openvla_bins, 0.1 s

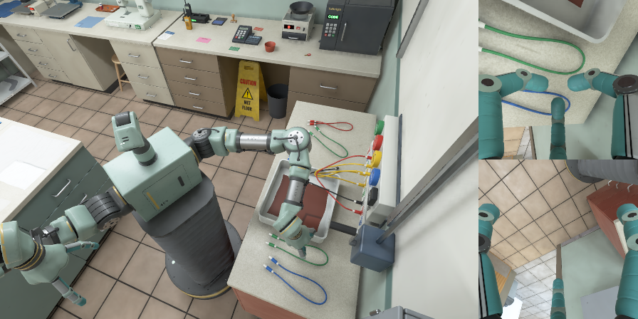R -449 309 682, 8 60 79, 99 -14 0, 142, tips 0 -82 147, 71 41 147, -71 41 147. L 251 330 994, 41 52 75, 79 -61 0, 26, tips 0 21 133, 18 -11 132, -18 -11 132. Base. Camera 1132, -8 -60 -79

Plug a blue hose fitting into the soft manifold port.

128 128 128 128 128 128 255 128 128 128 128 128 128 128 128 128 118 135 126 130 104 107 46 128 128 128 128 128 128 128 128 128 128 128 128
